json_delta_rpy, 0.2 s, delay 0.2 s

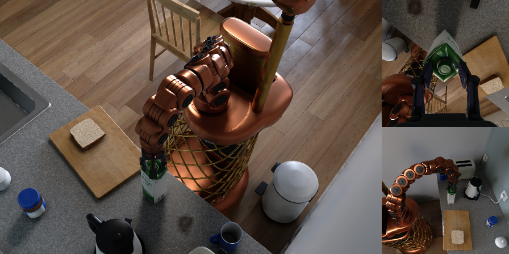R 536 110 242, 0 0 -100, 70 -71 0, 50. Camera 1008 565 1524, -44 -30 -84, -64 77 6

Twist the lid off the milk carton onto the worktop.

{"arm": {"grip": 0.42}}
